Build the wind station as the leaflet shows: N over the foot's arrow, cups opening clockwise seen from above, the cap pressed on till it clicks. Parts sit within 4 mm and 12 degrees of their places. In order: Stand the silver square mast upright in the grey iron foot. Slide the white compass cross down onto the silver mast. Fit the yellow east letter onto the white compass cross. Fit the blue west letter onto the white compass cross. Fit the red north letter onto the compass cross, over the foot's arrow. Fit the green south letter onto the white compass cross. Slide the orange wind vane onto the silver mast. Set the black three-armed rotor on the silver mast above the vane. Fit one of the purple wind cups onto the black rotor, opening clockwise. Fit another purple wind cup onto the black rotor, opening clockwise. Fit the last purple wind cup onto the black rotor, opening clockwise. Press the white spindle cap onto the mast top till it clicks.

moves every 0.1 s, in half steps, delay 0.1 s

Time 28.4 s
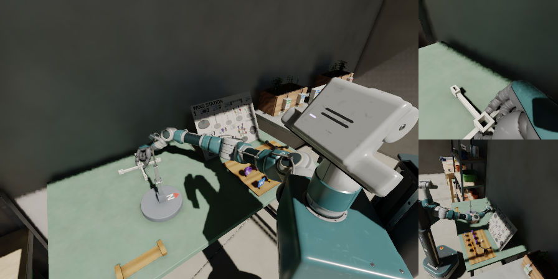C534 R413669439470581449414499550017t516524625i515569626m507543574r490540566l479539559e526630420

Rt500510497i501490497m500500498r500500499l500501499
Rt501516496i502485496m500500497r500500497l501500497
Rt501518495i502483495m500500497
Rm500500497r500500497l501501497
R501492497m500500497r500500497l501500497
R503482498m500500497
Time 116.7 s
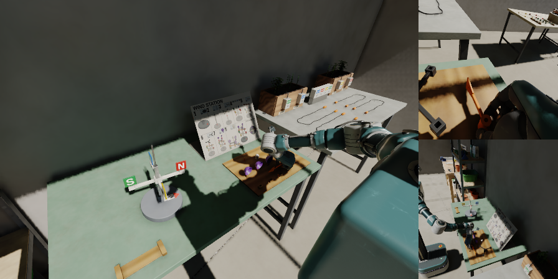C534 R594666440504593538599501486007t515532625i516564626m506543574r490540566l479539560e623586378

Rt500505500i500494500
Rt500504499i500496499
Rt500509497i501491497m500500498r500500498l500500498
Rt501515494i502486494m500500497r500500497l501500497
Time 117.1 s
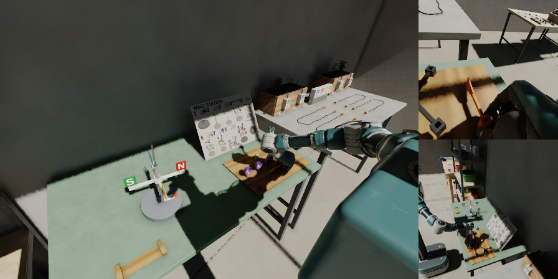C534 R594666440504593538599501486005t515533625i515562626m506544574r490540566l479539560e623585379

hold
R501492497t501516495i502485495m500500497r500500497l501501497
R501484497t501513496i502488496m500500497r500500497
R499474498t500509498i501492498m500500497l500500498
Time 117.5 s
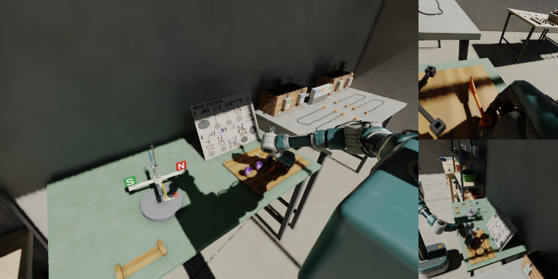C534 R594664440504593538599501486004t515534624i515561625m507544570r490540562l479540555e624585378

R499468498t500507498i501493498m500500497r500500497l500500498
R499462498m500500497l500500498
R501460497t501508498m500500497r500501498l500501498
R501462497
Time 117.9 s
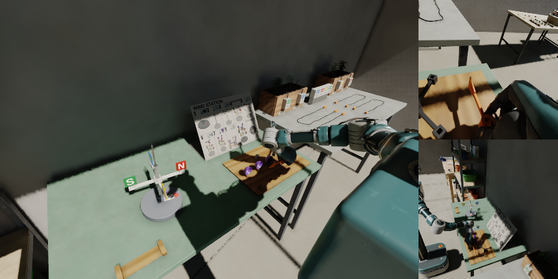C534 R594658440504592538599501486005t515533624i515562625m507544567r490540559l479540553e625583379

R501468497
R499482498r499501499
hold
R499498498
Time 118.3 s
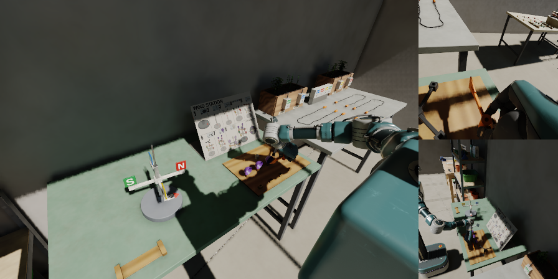C534 R594653440504593538599501486005t515533625i515562625m507544565r490541558l479541553e627580379

hold
hold
hold
R498498497
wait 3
R496482498500494500500e505486501
R493464495500488500500
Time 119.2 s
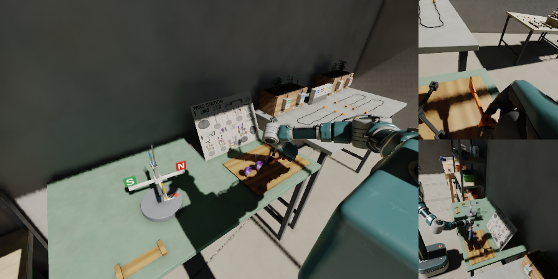C534 R594653440504593538599501486005t515533625i515562625m507544565r490541558l478541553e628580379

R486448492500482500500
R478444485500476500500
R464442482500470500500
R453442479500466500500
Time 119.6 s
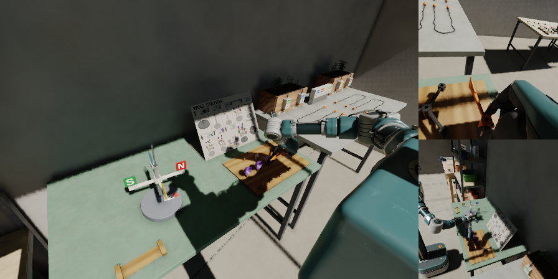C534 R590643438498593538600501502005t515533625i515562625m507544565r490541558l478541553e632574378

R446444476500462500500
R444448475500460500500
R444452475500460500500
R444458475500460500500e505482501
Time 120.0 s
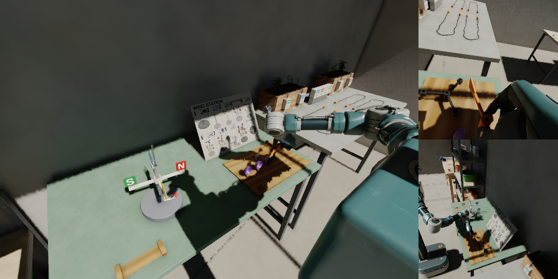C534 R578631434488593536596501529005t515533625i515562625m507544565r490541558l478541553e634571378

R444462475500460500500e504482502
R444464475500460500500
R446466476500460500500
R446466476500460500500
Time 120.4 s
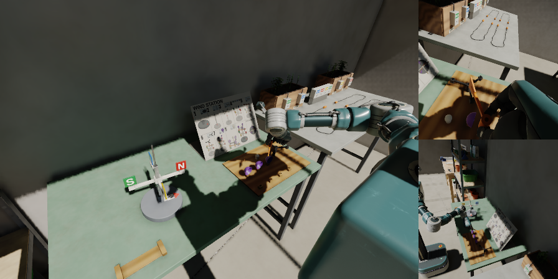C534 R568624429480593532585501552005t515533625i515562625m507544565r490541558l478541553e634569378

R446468476500460500500
R445470477501460502500
R446472478501460502500
R447474477500460500500
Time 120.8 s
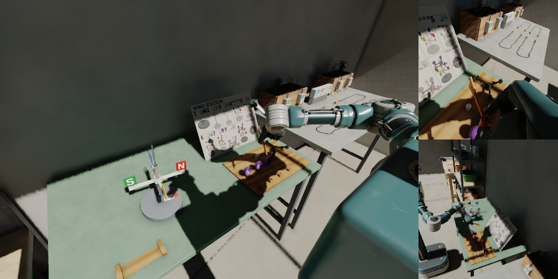C534 R556618424471592525566501575005t515533625i515562625m507544565r490541558l478541553e634567379

R447474477500460500500
R447474477500460500500
R447474477500458500500e499486503
R447474477498458501500
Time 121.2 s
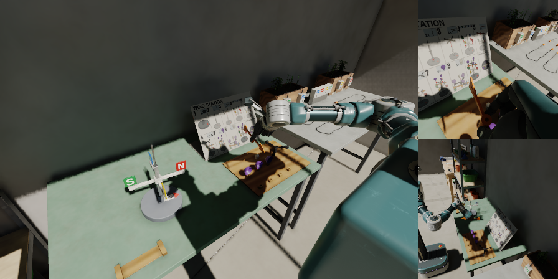C534 R545612420465593516542500591005t515533625i515562625m507544565r490541558l478541553e633566379

R447474477498460501500
R446476478500460500500r500501500
R446478478501460502500
R446478478501460502500
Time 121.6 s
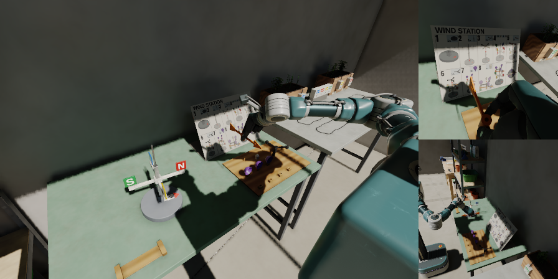C534 R532607414463593503509500600005t515533625i515562625m507544565r490542558l478541553e631564381

R447478477500460500500
R446478478500460500500
R446478478500460500500
R445478477500460500500e475490512
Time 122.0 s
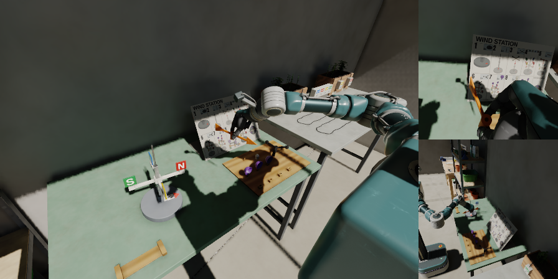C534 R521602410463593492480500598005t515533625i515562625m507544565r490542558l478541553e626564383

R445478477498460501500
R444480475498460501500
R442480476501460502500
R442480476501460502500
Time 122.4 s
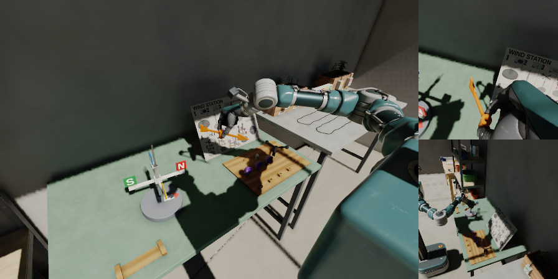C534 R511599406467593482455501589005t515533625i515562625m507544565r490542558l478541553e621562386

R441480474500460500500
R441480474500460500500
R438480474500458500500
R438480474500458500500
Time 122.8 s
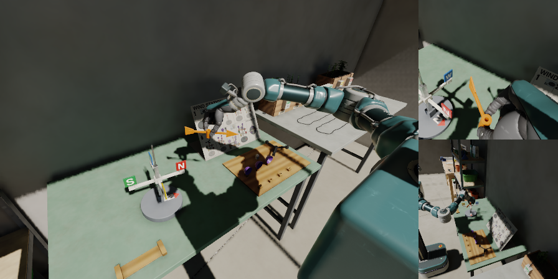C534 R499595401473593474431500573005t515533625i515562625m507544565r490542558l478541553e611562388

R437480472501460502500e436494510
R434480471501460502500
R433480469500460500500
R432480470498460501500
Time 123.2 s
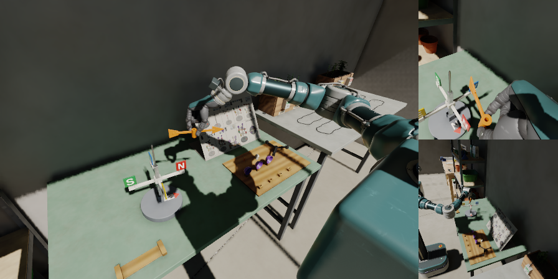C534 R484590395483593466411500546005t515533625i515562625m507544565r490542558l478541553e592561391

R429482470499460503500
R428482468501462502500t500509497i501492498
R431484469502464499500t500510497i501491498m500501499r500500499
R433486469500468500500t501512496i502489497m500501498l500501499
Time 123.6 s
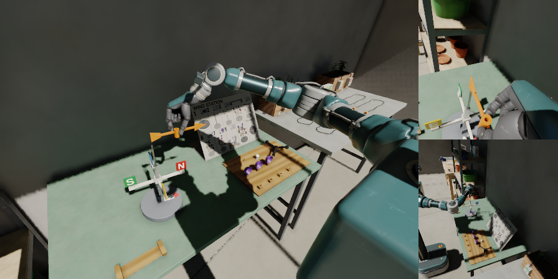C534 R471587389491592463402500522005t515533625i515562625m507544565r490542558l478541553e578561389

R440492473500472500500t500507498i501492498
R445494474501474502500t501509498i502491498e422484474
R451498475501478502500t501510497i502489497r500501499e428486472
R460504479501482502500t501512496i502488496
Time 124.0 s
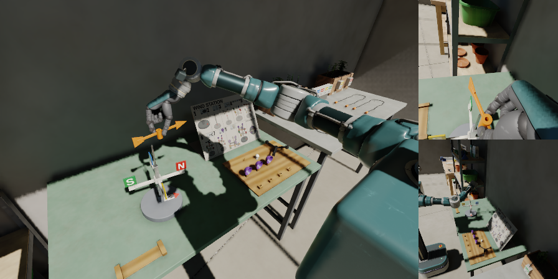C534 R457585383500592462400499498005t515534624i516562626m507545563r490542557l478542552e557558383

R476514486500490500500t501510497i501489497r500501499l500500499
R489516493500496500500t500507498i500492498
R498514497i501493498m500500501l501499501
Rr500499501
